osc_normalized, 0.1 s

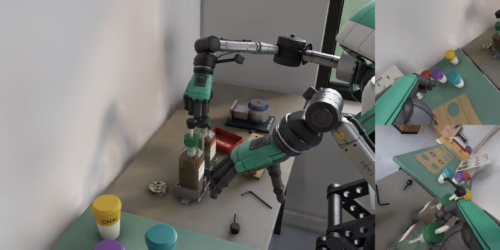R 565 33 194, -1 0 -100, -3 100 0, 34, tips 14 20 124, 24 69 126, 6 69 126, -10 40 66, -22 39 60. L 362 474 316, 0 0 -100, -100 0 0, 96, tips 15 12 123, 21 -106 124, 4 -106 125, -13 -107 122, -28 -104 102. Base. Camera 294 1093 818, 25 -83 -51, -96 -29 0

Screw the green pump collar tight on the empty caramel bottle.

[0.000, 0.000, 0.000, -0.002, 0.001, -0.298, 0.64, 0.005, 0.068, -0.019, -0.006, -0.029, -0.009, 0.000, -0.030, -0.017, 0.000, 0.000, -0.013, 0.005, 0.000, -0.013, 0.000, 0.000, 0.000, 0.000, 0.000, 0.000, -1.00, 0.000, 0.000, 0.000, 0.000, 0.000, 0.000, 0.000, 0.000, 0.000, 0.000, 0.000, 0.000, 0.000, 0.000, 0.000, 0.000, 0.000, 0.000]
